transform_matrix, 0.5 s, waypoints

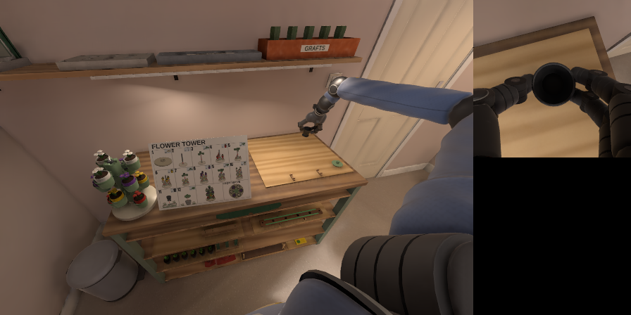R 793 -865 108, 43 -23 -87, -52 -86 -3, 42, tips 0 -32 176, 15 33 178, -15 30 177. Base. Head -25 39. Camera 132 -46 647, 70 -32 -64, -42 -91 0
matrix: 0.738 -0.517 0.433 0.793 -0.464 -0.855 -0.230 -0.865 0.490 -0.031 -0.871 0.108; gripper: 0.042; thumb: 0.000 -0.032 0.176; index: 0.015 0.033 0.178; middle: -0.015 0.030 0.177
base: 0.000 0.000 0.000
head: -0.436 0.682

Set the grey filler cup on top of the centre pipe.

matrix: 0.830 -0.387 0.402 0.748 -0.363 -0.922 -0.136 -0.756 0.423 -0.033 -0.906 0.137; gripper: 0.027; thumb: 0.000 -0.021 0.173; index: 0.015 0.022 0.176; middle: -0.015 0.024 0.176
head: -0.434 0.682
